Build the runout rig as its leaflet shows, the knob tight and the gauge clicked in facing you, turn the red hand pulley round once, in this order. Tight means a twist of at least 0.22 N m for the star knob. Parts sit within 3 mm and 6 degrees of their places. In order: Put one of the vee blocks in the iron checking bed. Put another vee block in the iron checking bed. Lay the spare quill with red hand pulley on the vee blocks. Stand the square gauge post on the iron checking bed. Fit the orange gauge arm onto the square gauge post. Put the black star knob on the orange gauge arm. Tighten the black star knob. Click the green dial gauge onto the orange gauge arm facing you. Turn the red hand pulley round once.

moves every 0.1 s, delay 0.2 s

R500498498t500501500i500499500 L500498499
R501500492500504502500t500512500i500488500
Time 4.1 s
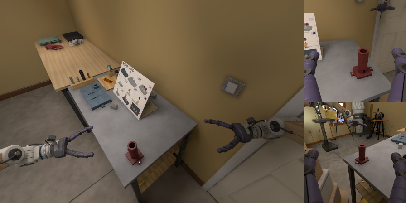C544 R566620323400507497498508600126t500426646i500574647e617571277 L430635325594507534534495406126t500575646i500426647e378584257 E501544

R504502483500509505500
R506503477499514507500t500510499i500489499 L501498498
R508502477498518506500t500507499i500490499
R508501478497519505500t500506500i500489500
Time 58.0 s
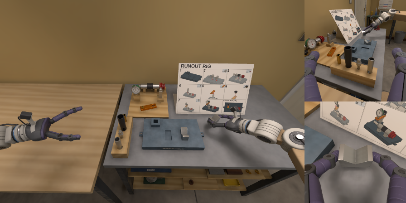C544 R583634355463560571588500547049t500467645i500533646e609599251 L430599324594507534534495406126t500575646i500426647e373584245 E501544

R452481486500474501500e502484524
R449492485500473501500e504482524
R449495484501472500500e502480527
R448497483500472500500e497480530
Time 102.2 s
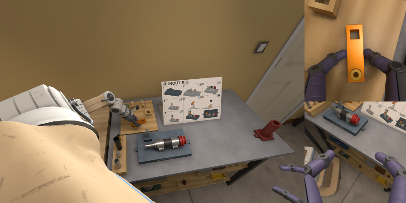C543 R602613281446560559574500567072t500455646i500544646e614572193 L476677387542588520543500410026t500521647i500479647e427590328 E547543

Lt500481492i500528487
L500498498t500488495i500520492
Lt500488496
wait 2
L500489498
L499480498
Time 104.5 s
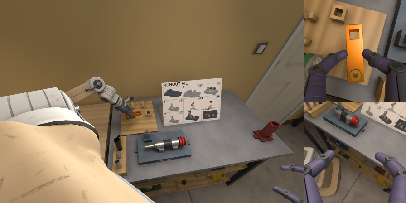C544 R602612281446560559574500567072t500455646i500544646e614573193 L470654384542588521543500410023t500520645i500480646e411581325 E547543

R499477498e499477504 L500476498e506484499
R500482498e498478503 L499482499e507485499
Le506493500
hold
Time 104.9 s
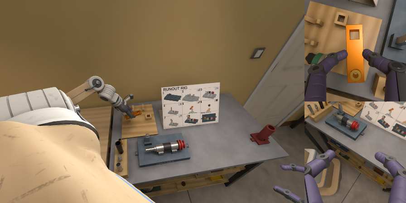C543 R602611281446560559574500567072t500455646i500544646e613574194 L470653384542588521543500410023t500520645i500480646e413584324 E547543

hold
L500497498
hold
R499498498 L501497497500499500500
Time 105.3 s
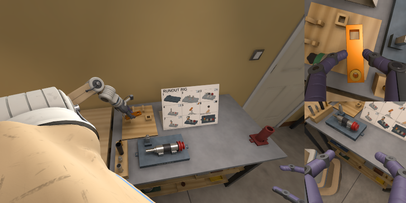C543 R602613281446560559574500567072t500455646i500544646e613573194 L470654384542588521543500410023t500520645i500480646e414584323 E547543

L504498491500494500500
L509499484500488500500
L514499477500481500500
L517498472500476500500
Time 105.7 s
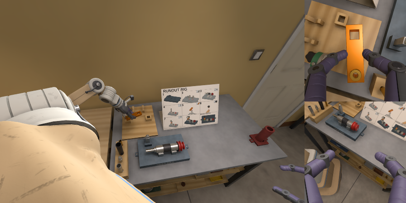C544 R602612281446560559574500567072t500455646i500544646e613573194 L471654382541588523548500412023t500520645i500480646e413585322 E547543

L519498470500473500500
L519498470501474500500e517528473
L519499471501474500500e528533469
L519499471500474500500e539536465
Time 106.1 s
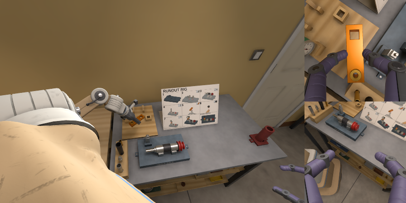C543 R602612281446560559574500567072t500455646i500544646e613573194 L478654372531589535575500433023t500520645i500480646e414593312 E547543

L519499471500474500500e543534462
L520499471500474500500e531523468
L520499472500474500500e508507489
L520498473500475500500e491493516
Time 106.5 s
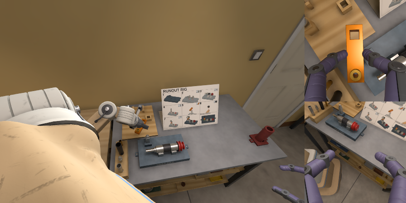C543 R602613281446560559574500567072t500455646i500544646e613573194 L484654362519588543592500461023t500520645i500480646e427607298 E547543

L517500475500478500500e487485539
L513502476500480500500e498481553
L510506479500481500500e511482554
L506513485500486500500e518488539
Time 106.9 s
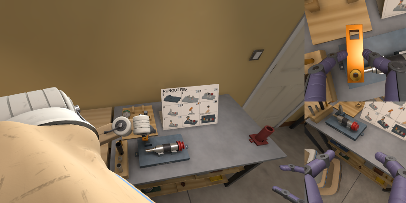C543 R602613281446560559574500567072t500455646i500544646e613573195 L492654351501588547600500498023t500520645i500480646e427606301 E547543

L504517490500491500500e517495520
L502511494e511500506
Le505502500
hold
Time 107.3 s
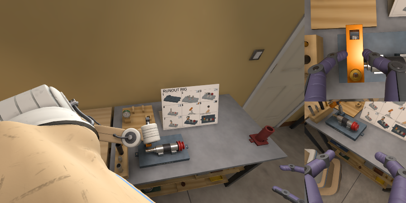C543 R601613281446560559574500567072t500455646i500544646e612573194 L495660346492588547599501516023t500520645i500480646e432600318 E547543

hold
L501502500499500499500
L501506501
L500509500499500500500
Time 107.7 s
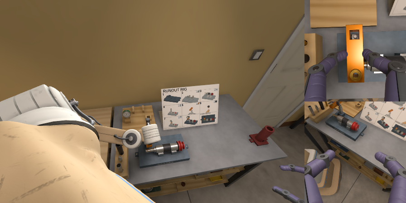C543 R602612281446560559574500567072t500455646i500544646e613573194 L495660346493588546599500516023t500520645i500480646e433600318 E547543

L500510499
L500508498
L500505499e506502500
L500504499e507502500
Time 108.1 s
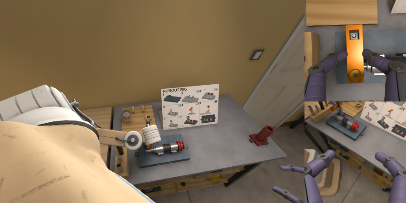C543 R602612281446560559574500567072t500455646i500544646e613573194 L495665346493589545599500516023t500520645i500480646e433602315 E547543

L499503499
hold
L499500499
hold
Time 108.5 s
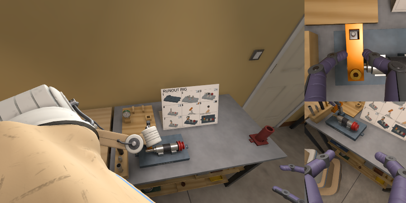C543 R602613281446560559574500567072t500455646i500544646e613573195 L495667346493589545599500516023t500520645i500480646e435603315 E547543

hold
L499492499
L499486499
L499488499e503497506
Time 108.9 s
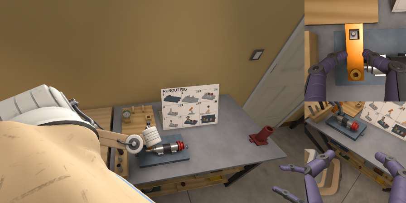C543 R602613281446560559574500567072t500455646i500544646e613573195 L495667346493589545599500516023t500520645i500480646e435603315 E547543

hold
hold
hold
L500499499501500500500
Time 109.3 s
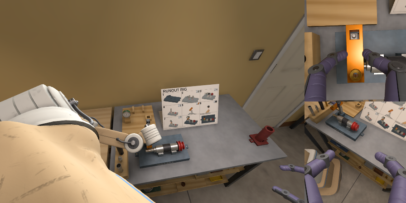C543 R602613281446560559574500567072t500455646i500544646e613573194 L495663346493589545599500516023t500520645i500480646e435601318 E547543

L499500499503499500500
L498502499
L499502500
L499503499e506503498
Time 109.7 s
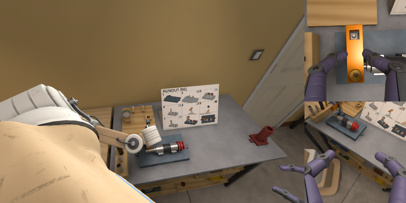C543 R602613281446560559574500567072t500455646i500544646e613573194 L495664346492588547599500516023t500520645i500480646e435601319 E547543

L499503498
L500504498
L500503499
L500501499
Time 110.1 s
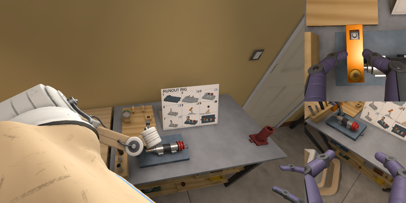C543 R602613281446560559574500567072t500455646i500544646e613573194 L495666346492588547599500517023t500520645i500480646e436601319 E547543

hold
hold
hold
L499503499
L499506499
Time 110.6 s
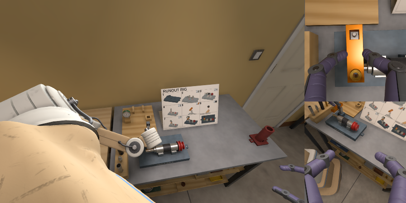C543 R602613281446560559574500567072t500455646i500544646e613573194 L495667346492588547599500517023t500520645i500480646e437602318 E547543

L499505499
hold
hold
hold
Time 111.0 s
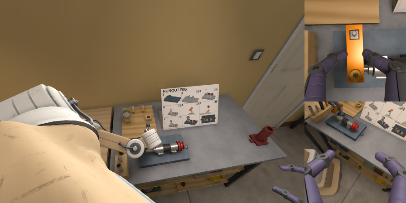C543 R602613281446560559574500567072t500455646i500544646e613573194 L495669346492588547599500517023t500520645i500480646e437603316 E547543

hold
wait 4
L499499499t500486495i500522491
Lt500500501i500501500
Lt500502500i500498500
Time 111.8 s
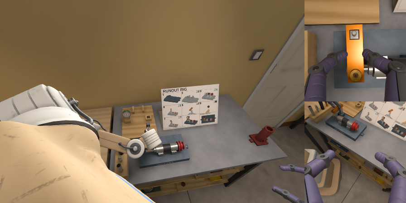C543 R602613281446560559574500567072t500455646i500544646e613573195 L495669346492588547599500517023t500520645i500480646e437603316 E547543

Lt500504500i500496500
Lt500509499i500491500
Lt500510500i500490500
Lt500506500i500493500
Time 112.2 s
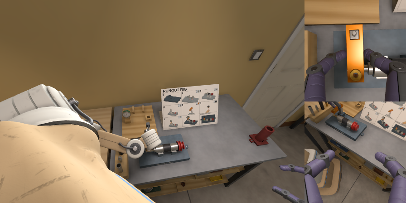C543 R602613281446560559574500567072t500455646i500544646e613573195 L495669346492588547599500517030t500524646i500477646e437603316 E547543

Li500497500
hold
hold
L501487495
L500476493t500504500i500497500e505486525
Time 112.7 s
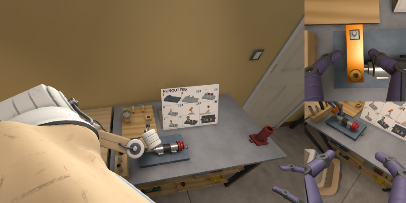C543 R602613281446560559574500567072t500455646i500544646e613573195 L495669346492588547599500517046t500531646i500469646e437603316 E547543

L492468503499501500500
L484466518496501500500
L476464534495501500500
L469465546494501500500
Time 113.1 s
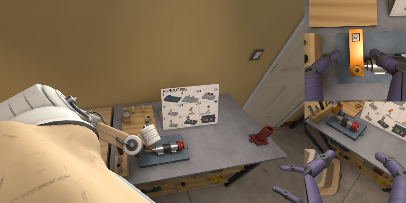C543 R601613281446560559574500567072t500455646i500544646e612573194 L493660347493588547599499515051t500535646i500467646e436598323 E547543

L466466551494502500500
L465468552495502500500
L465467553495501500500
L465466553495501501500
